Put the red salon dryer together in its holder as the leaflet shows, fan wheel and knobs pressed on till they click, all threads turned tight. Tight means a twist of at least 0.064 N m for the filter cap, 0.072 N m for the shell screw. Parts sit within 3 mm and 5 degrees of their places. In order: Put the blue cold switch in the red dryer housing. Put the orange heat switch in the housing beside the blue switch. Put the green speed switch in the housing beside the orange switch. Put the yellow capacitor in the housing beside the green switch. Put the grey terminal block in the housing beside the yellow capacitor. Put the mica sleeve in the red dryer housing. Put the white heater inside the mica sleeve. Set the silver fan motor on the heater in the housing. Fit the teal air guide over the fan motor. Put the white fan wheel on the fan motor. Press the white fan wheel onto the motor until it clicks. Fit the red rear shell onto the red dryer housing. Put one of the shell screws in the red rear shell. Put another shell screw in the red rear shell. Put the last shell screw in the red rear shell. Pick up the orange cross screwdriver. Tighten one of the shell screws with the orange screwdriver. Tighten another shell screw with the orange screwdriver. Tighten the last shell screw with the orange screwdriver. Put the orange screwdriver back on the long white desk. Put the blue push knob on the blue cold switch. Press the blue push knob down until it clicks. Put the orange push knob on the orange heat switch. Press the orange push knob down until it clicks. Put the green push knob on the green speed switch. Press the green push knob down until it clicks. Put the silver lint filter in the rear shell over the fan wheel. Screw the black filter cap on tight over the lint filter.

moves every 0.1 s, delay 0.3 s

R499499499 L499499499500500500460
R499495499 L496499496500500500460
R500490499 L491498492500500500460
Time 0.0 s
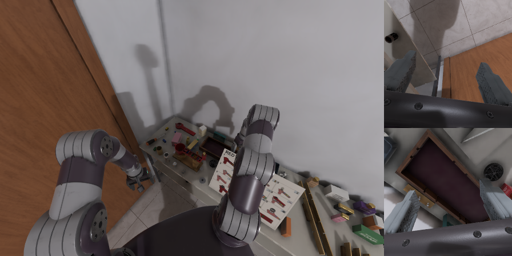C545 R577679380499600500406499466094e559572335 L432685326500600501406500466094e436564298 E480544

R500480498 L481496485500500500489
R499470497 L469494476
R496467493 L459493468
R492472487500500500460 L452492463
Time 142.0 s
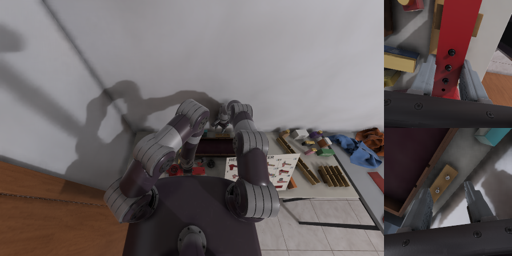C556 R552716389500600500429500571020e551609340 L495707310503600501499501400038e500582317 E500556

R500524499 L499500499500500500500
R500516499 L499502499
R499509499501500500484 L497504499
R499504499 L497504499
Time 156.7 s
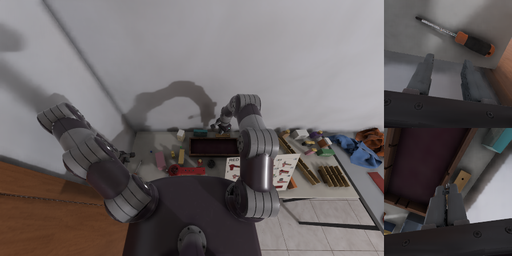C556 R547704372501600501444499583007e547587334 L396707318500600501499501400044e400581313 E500556

R456494453500513501500
R456494453499512501500
R456495452499512501500
R456495453499513501500
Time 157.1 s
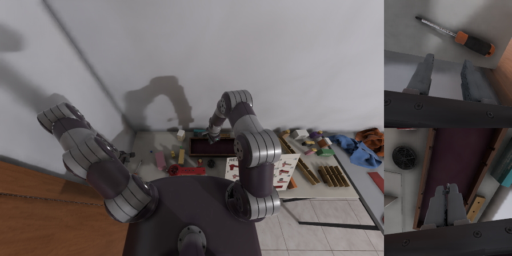C556 R528701352501600502461499592007e533578327 L396707318500600501499501400044e400581313 E500556

R456494453499513501500
R457494453499512501500
R459495454499512501500
R461495457500511501500
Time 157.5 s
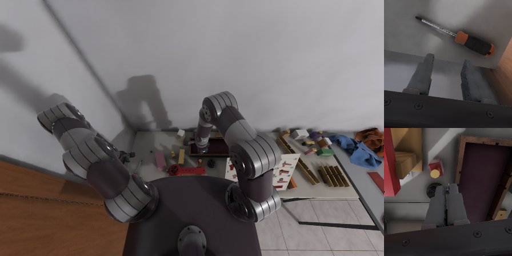C556 R509699332501600501479499598007e517574316 L396707318500600501499501400044e401581313 E500556

R467496464500509501500
R474497471499508501500
R483498479499506501500
R490498488
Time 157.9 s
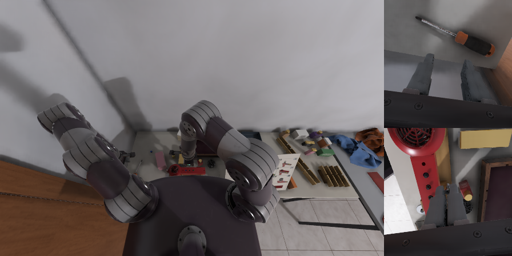C556 R492696314501600501495499600007e505571303 L396707318500600501499501400044e401581313 E500556

R496499494500501500500
hold
hold
hold
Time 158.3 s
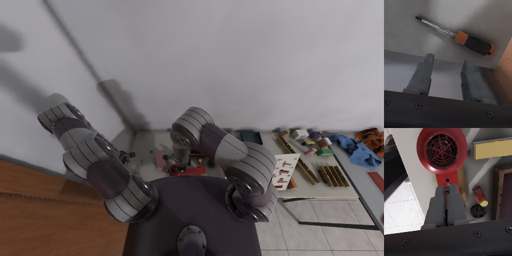C556 R487696308500600501501499600007e501571298 L396707318500600501499501400044e401581313 E500556

R500503500500500502500
R501506501500500503500e496504508
R502507501e497506506 Le497500501
R501508501501500501500
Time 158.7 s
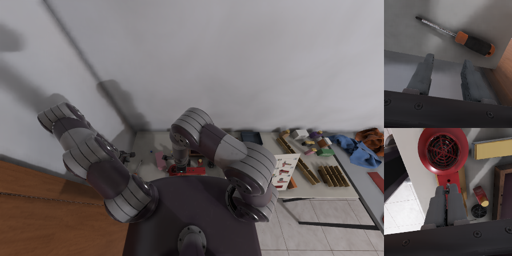C556 R487697309499600501501499600007e501572299 L396707318500600501499501400044e401581313 E500556

R501508499 L501499499
R501505498500500501500
hold
hold
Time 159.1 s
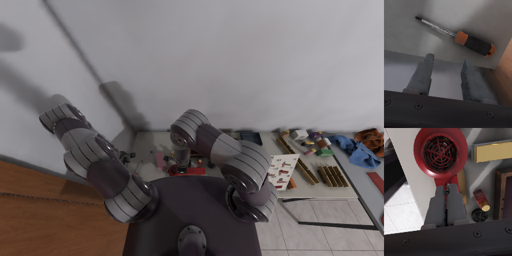C556 R487701309498600501501499600007e499576300 L396708318500600501499501400044e400582313 E500556

hold
R501502499
R501501499
R502501499
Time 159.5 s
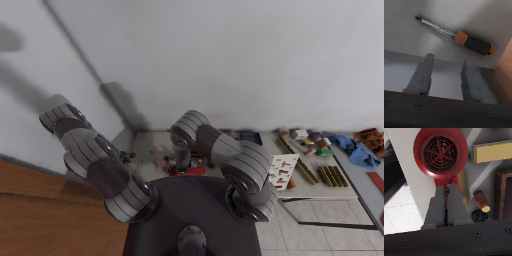C556 R487701309497600502501498600007e500576300 L396708318500600501499501400044e400582314 E500556

hold
hold
hold
hold
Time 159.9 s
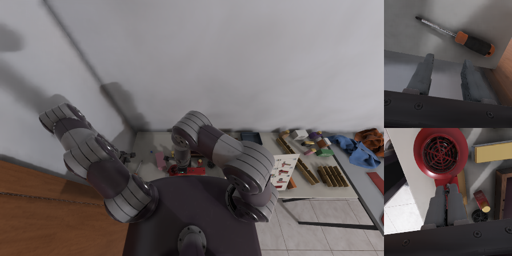C556 R487701309497600501501499600007e501576300 L396708318500600501499501400044e400582314 E500556

hold
R501501499
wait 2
R500501499
hold
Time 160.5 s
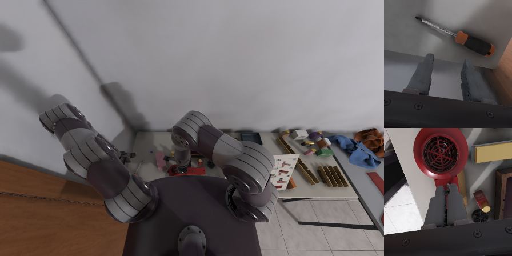C556 R487701309497600501501499600007e501576300 L396708318500600501499501400044e400582314 E500556

R500501498
R501501498
hold
R501500498
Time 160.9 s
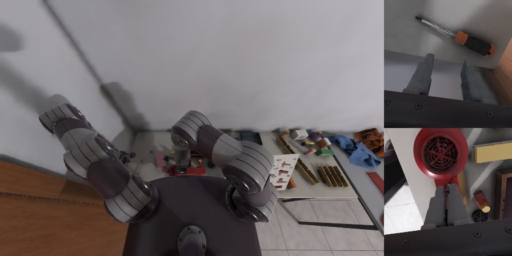C556 R487701309497600501501499600007e500576300 L396708318500600501499501400044e400582314 E500556

R502499498
hold
R502499500
hold
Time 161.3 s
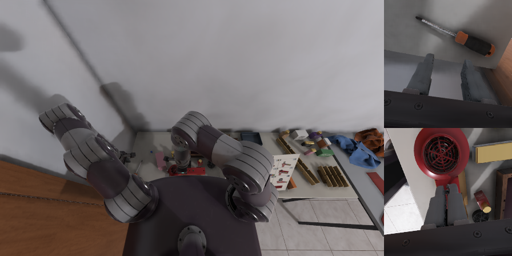C556 R487702309497600501501499600007e500576300 L396708318500600501499501400044e401582314 E500556

hold
R501500499
R500501499
hold
R501500499
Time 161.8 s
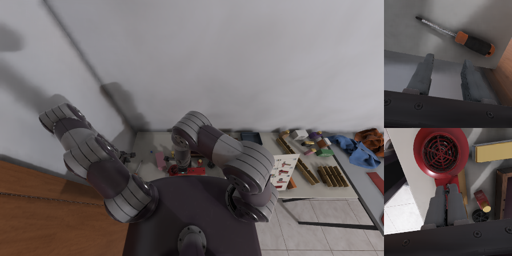C556 R487702309497600501501499600007e501576300 L396708318500600501499501400044e400582314 E500556

hold
R501500499
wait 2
R501502499
R501504499
R501506499
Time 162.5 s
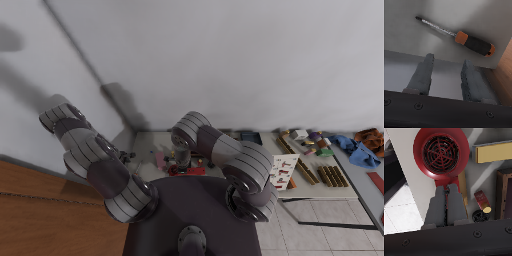C556 R487702309497600501501499600007e500577300 L396708318500600501499501400044e400582314 E500556

R501508499
R501507499
R501504500
hold
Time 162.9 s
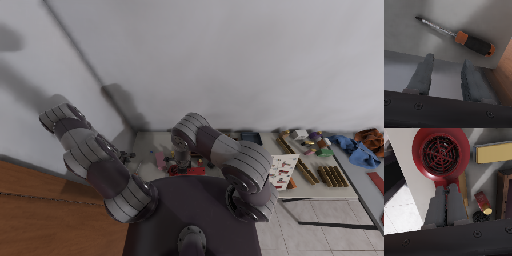C556 R487705309498600501501499600007e500580300 L396708318500600501499501400044e400582314 E500556

hold
R501501499500500500510
R501501499500500500506
hold
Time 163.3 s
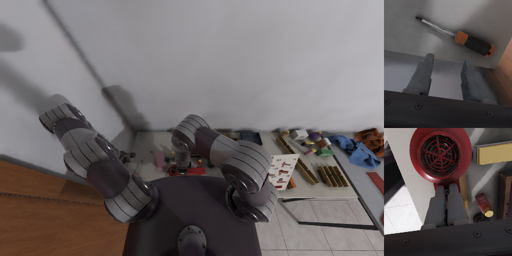C556 R487706309497600501501499600007e500581300 L396708318500600501499501400044e400582314 E500556

hold
R501500499
R501494499
R502488500501500500500
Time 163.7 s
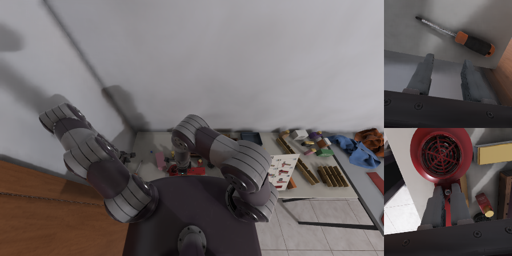C556 R487706309498600501501499600013e500581301 L396708318500600501499501400044e400582314 E500556

R505486502501499500500
R509488507500498500536
R519493517500495499500
R531500526500493499500
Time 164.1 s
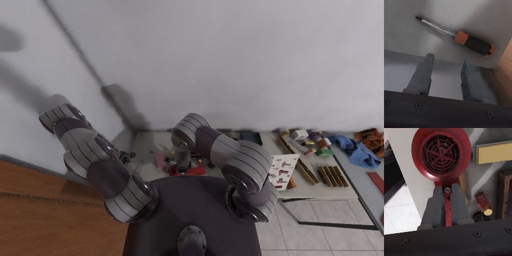C556 R487703309497600501501499600013e500577301 L396708318500600501499501400044e400582314 E500556

R540505534500491499500
R546507540500489499500
R549507542501488500500
R550507542501487500500
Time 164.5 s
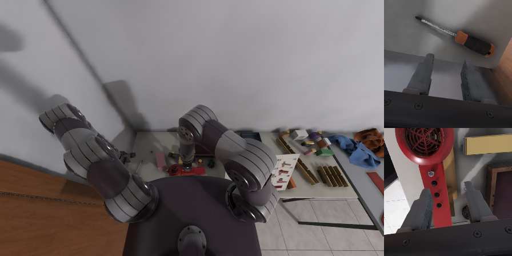C556 R499702321498600501490499600049e510576309 L396708318500600501499501400044e401582314 E500556

R550508542500487499500
R549508542500488499500
R549508542501488499500
R549507542501488498500
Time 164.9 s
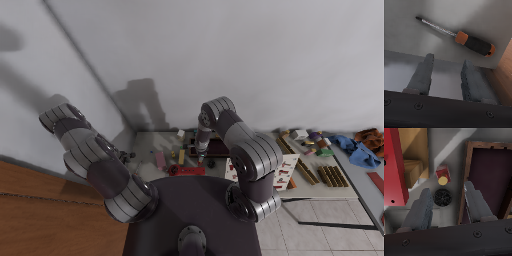C556 R517704337498600500474499596049e527581322 L396708318500600501499501400044e400582313 E500556

R549507542501488498500
R549507542501488499500
R549507543501488499500
R548507542501488499500
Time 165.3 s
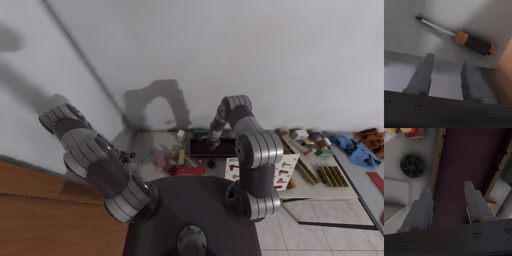C556 R540708358499600500454500589049e543587330 L396708318500600501499501400044e400582313 E500556

R546507540501489499500e526533507 Le499500501
R543507537501490499500
R536505531501491499500
R529504524501493499500
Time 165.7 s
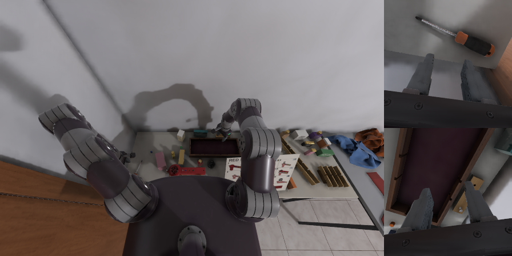C556 R558711375499600500441499581049e556599335 L396708318500600501499501400044e400582313 E500556

R519503516500495499500
R511501510500497499500
R505500504
hold
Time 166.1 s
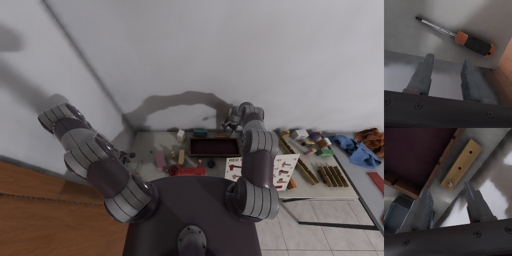C556 R572714387499600500431500573049e563611337 L396708318500600501499501400044e399582313 E500556

R501500499501500500500
hold
R500499499
R500500499500500500466
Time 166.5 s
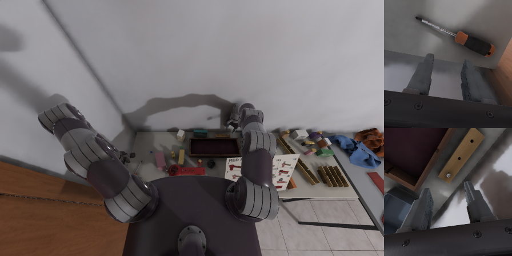C556 R574714389500600500430500572049e564612337 L396708318500600501499501400044e400582313 E500556

R500506499
R500514500
R500525500
R500535499
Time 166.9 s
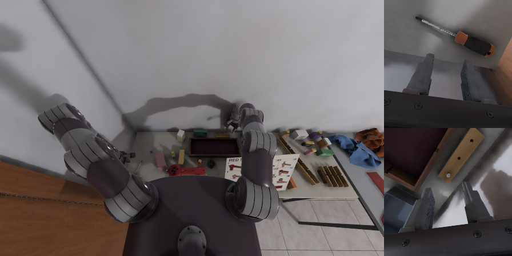C556 R574714389500600500430500572016e564614337 L396708318500600501499501400044e400582313 E500556

R500533499
R501526499
R501516499e498526492
R500509498
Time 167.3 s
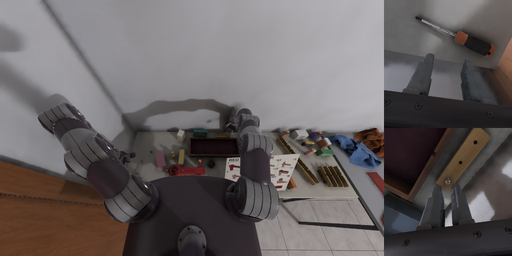C556 R574727389499600499430500572015e563628336 L396708318500600501499501400044e400582313 E500556

R500504499
hold
hold
R500499498501500500484
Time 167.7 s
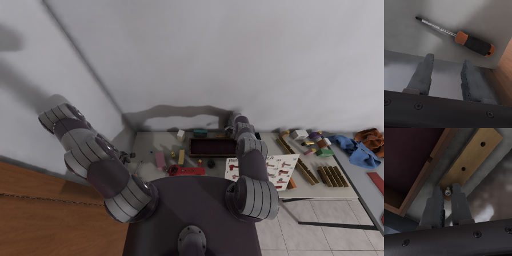C556 R574734390499600500430500572015e563637334 L396708318500600501499501400044e399582313 E500556

hold
hold
R501499499
hold
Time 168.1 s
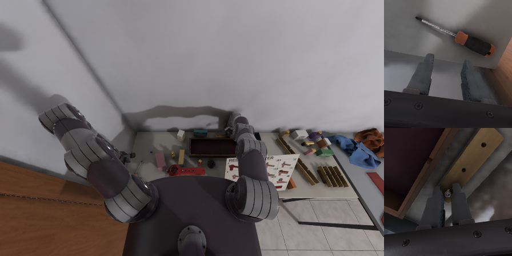C556 R574734389500600501430499572008e563636334 L396708318500600501499501400044e399582313 E500556

hold
hold
R500493499 L501499499500500500512
R500485499e500480507
R500472499e501464509 Le501500501
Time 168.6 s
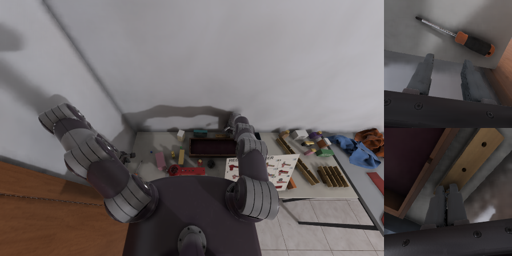C556 R574734390500600501430499572007e563636334 L396708318500600501499501400044e399582313 E500556

R500461499
R499453498
R496453495499500500500
R490462489 L500499499
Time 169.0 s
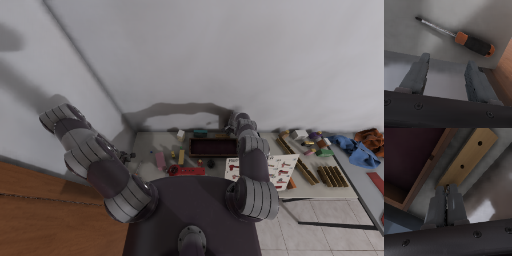C556 R574724390500600501430499572007e563622337 L396709318500600500499500400056e399583313 E500556

R482474482
R471484474
R462488467
R456490462
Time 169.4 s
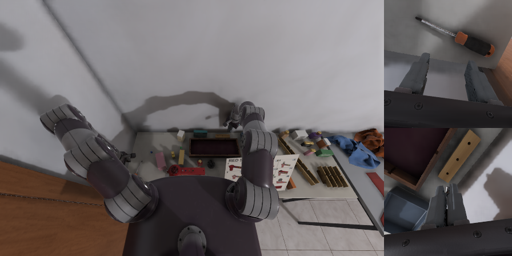C556 R569708385500600501430499572007e561602336 L396709318500600500499500400056e399583313 E500556

R454490460
R453490459
R453490459
R454490459
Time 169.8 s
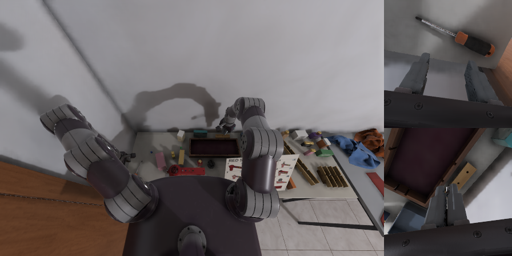C556 R551703370501600501430500572007e550588331 L396709318500600500499500400056e400583313 E500556

R454491459
R454491459
R454490459
R456490460
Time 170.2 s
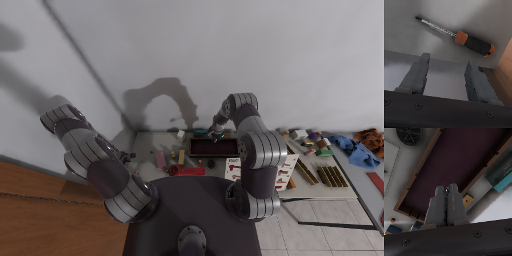C556 R531699353501600501430500572007e536578324 L396709318500600500499500400056e400583314 E500556

R460491463
R466493469
R474495476
R482496483499501501500
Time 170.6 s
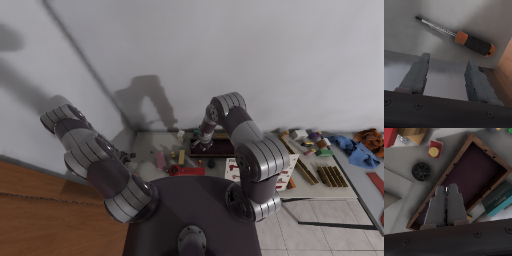C556 R514696338501600501430500572007e522572314 L396709318500600500499500400056e400583314 E500556

R489497490
R496499495
hold
hold
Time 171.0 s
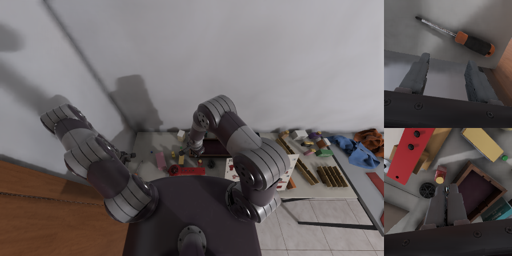C556 R504694329501600500431500572007e517571309 L396709318500600500499500400056e400583314 E500556

R500499499
B499499500
B493494500
B481484501
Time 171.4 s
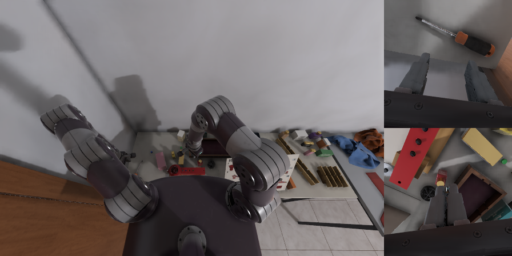C556 R503694328500600500431500572007e516571309 L396709318500600500499500400056e400583314 E500556

B470475501
B465470501
B466471501
B472476501
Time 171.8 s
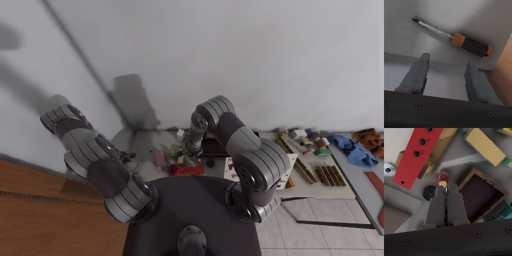C557 R504694327501600499431501572007e521570304 L398710316500600500499500400056e404582309 E500556

B483486501
hold
hold
hold
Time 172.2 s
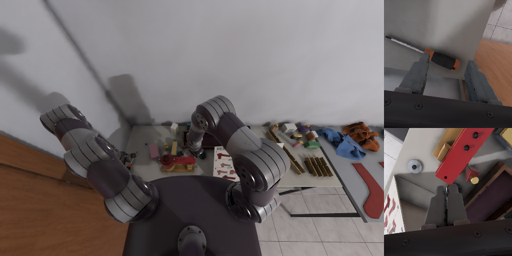C556 R502693330500600501431499572007e514571312 L395708320499600501499501400056e398583316 E500556

hold
hold
hold
hold
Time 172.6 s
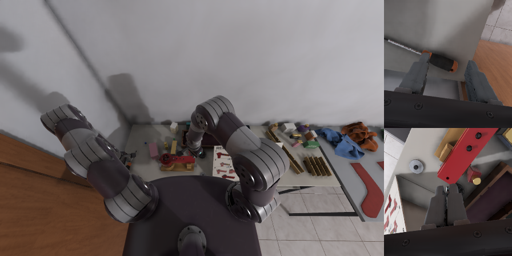C557 R503694328501600500431501572007e517571308 L396710318500600500499500400056e401583313 E500556

hold
R500496500 L498501502500495500500
R501492499 L497501502500489500500
L496501504500481500500
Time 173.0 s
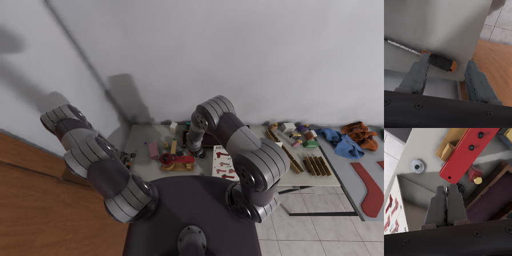C556 R503694329500600500431500572007e516571310 L396709318500600501499501400056e400583314 E500556

R501501498 L493502506500473500500
R500510499 L491504508500469500500
R499516500 L490505509500468500500
R499515500 L490504509500467501500
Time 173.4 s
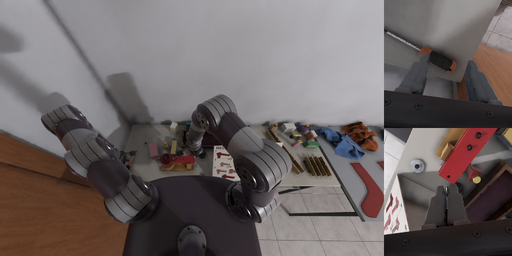C556 R503692328500600500431500572007e516569309 L394710320500600500522500402056e399584314 E500556

R500510499 L490504508500467501500
R502504498 L490504508499468501500
L491503508499468501500
L492503507500470501500
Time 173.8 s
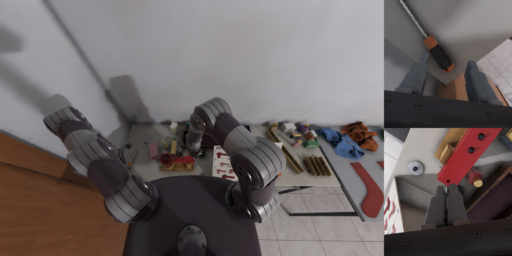C556 R502698328501600500431501572007e515575311 L390713324500600501566500425056e398588315 E500556

L493503506500474500500
L494502505500481500500
L497501502500489500500
L499500500501495501500
